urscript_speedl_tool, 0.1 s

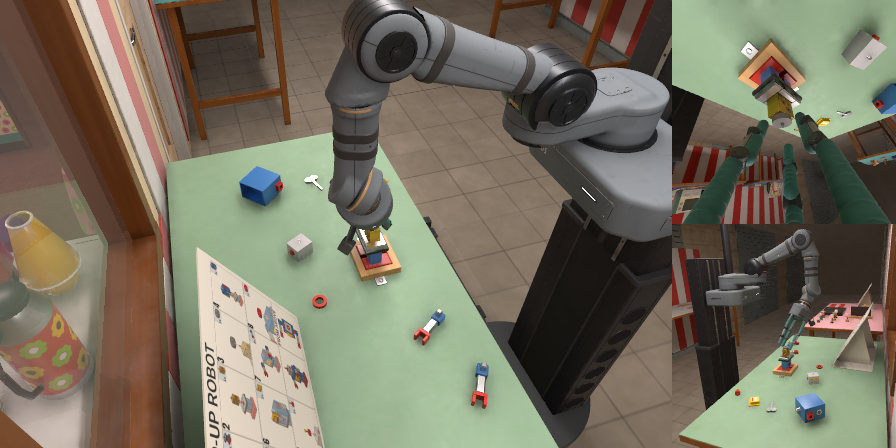R 61 739 765, 15 79 59, -94 30 -17, 49. Base. Camera 881, -2 71 71, 100 3 0

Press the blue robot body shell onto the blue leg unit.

speedl(in_tool([-0.019, -0.009, -0.066, 0.00, 0.00, 0.00]), a=5)
rq_move(157)
set_base([0.000, 0.000, 0.00])
